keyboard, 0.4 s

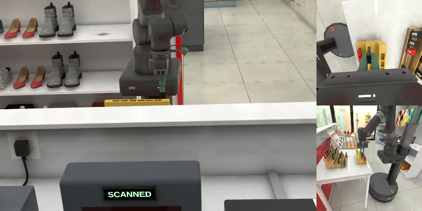R -14 620 1591, 0 100 0, -8 0 -100, 11. Base. Camera 751, -2 40 92, 100 5 0

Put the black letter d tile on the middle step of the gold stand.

> a1 f14 x4
